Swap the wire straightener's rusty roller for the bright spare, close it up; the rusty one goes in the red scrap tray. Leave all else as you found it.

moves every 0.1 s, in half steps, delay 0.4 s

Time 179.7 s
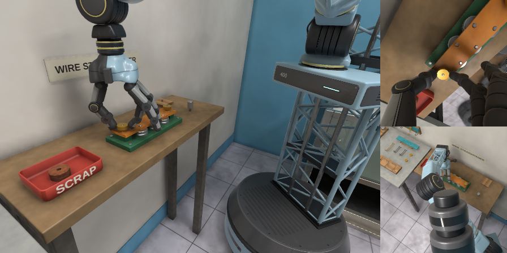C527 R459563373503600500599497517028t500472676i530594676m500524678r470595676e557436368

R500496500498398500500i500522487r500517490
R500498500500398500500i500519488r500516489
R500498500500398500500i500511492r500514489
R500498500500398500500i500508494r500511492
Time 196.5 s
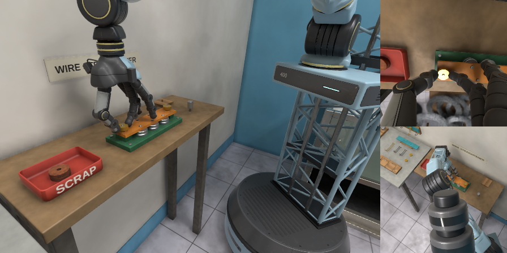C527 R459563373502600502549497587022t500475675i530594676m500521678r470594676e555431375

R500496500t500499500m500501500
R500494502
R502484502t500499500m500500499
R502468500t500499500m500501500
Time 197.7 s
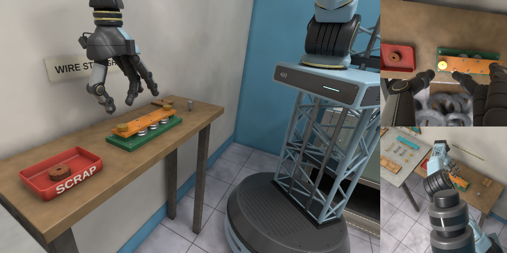C527 R460544373502600502549497587046t500464676i530613666m500533678r470614666e561422378

R500500500i500502498
Rr500502498
Rr500504496
hold
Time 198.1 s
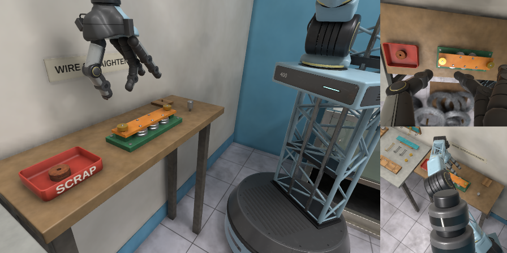C527 R459538374502600502549497587049t500463676i530623658m500535678r470623659e563420380

Rr500504496
hold
Rr500504496
hold
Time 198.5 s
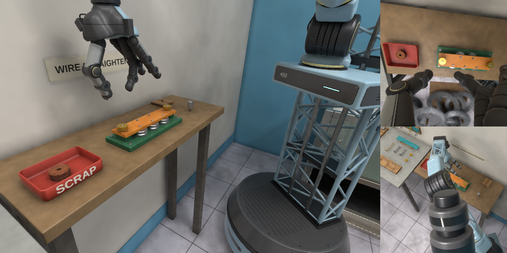C527 R460538373502600502549497587049t500463676i530624657m500535678r470622659e563420380

hold
hold
hold
hold
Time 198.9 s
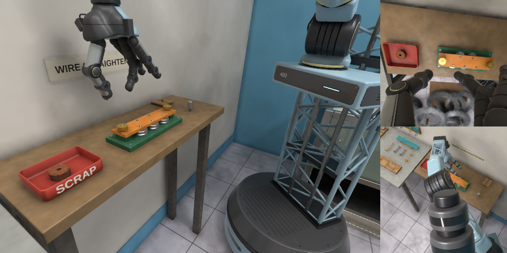C527 R460538373502600502549497587049t500463676i530624657m500535678r470622659e563420380

done
